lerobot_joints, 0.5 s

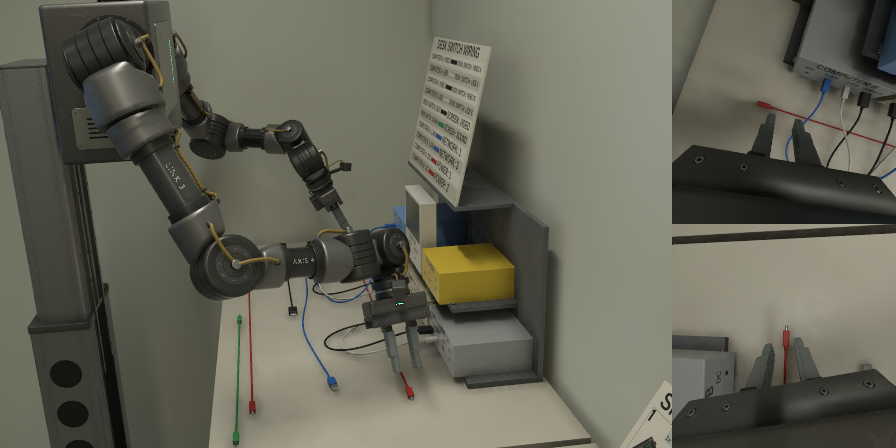R joints 22 16 -28 78 -19 -94 117, 532 -303 857, 10 -41 -91, -97 -24 0, 28. L joints 15 44 -25 99 -56 -53 93, 506 390 908, 45 4 -89, 10 -100 0, 25. Torso joints 928. Base. Camera 306 -1466 1486, 9 95 -29, 99 -11 -5
{"right_j1.pos": 21.7, "right_j2.pos": 15.5, "right_j3.pos": -28.2, "right_j4.pos": 77.6, "right_j5.pos": -18.9, "right_j6.pos": -94.3, "right_j7.pos": 116.6, "right_grip.pos": 26, "left_j1.pos": 14.6, "left_j2.pos": 44.2, "left_j3.pos": -25.0, "left_j4.pos": 98.8, "left_j5.pos": -55.6, "left_j6.pos": -52.5, "left_j7.pos": 93.2, "left_grip.pos": 23, "t1.pos": 927.7, "forward.pos": 0.0, "left.pos": 0.0, "turn_left.pos": 0.0}

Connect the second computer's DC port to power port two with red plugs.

{"right_j1.pos": 21.6, "right_j2.pos": 15.6, "right_j3.pos": -28.1, "right_j4.pos": 77.8, "right_j5.pos": -18.9, "right_j6.pos": -94.4, "right_j7.pos": 116.6, "right_grip.pos": 26, "left_j1.pos": 16.6, "left_j2.pos": 26.7, "left_j3.pos": -15.9, "left_j4.pos": 87.4, "left_j5.pos": -38.1, "left_j6.pos": -82.6, "left_j7.pos": 108.2, "left_grip.pos": 23, "t1.pos": 927.5, "forward.pos": -0.2, "left.pos": 0.0, "turn_left.pos": 0.0}
